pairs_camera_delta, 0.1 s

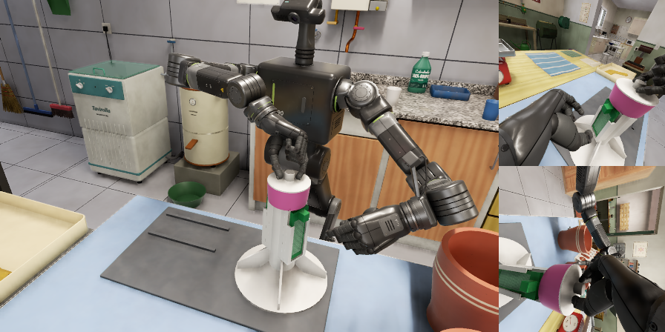R 93 18 772, -2 98 -21, 100 2 0, 17, tips 14 24 124, 15 68 125, 7 44 64, -10 42 57, -22 41 51. L 192 136 731, -50 27 82, 78 -27 57, 20, tips 15 -23 124, 15 -72 125, 6 -43 74, -10 -40 66, -22 -40 59. Camera 712, 2 -88 -48

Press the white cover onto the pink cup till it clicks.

R: position x=+0 y=+0 z=+0 grip=+9 thumb thumb_x=+0 thumb_y=-4 thumb_z=+0 index index_x=+0 index_y=+10 index_z=+0 middle middle_x=+0 middle_y=+0 middle_z=+7 ring ring_x=+0 ring_y=-2 ring_z=+6 little little_x=+0 little_y=-2 little_z=+5 | L: position x=+0 y=+0 z=+0 grip=+1 thumb thumb_x=+1 thumb_y=+0 thumb_z=+0 index index_x=+0 index_y=+0 index_z=+0 middle middle_x=+0 middle_y=+0 middle_z=+0 ring ring_x=+0 ring_y=+0 ring_z=+0 little little_x=+0 little_y=+0 little_z=-1
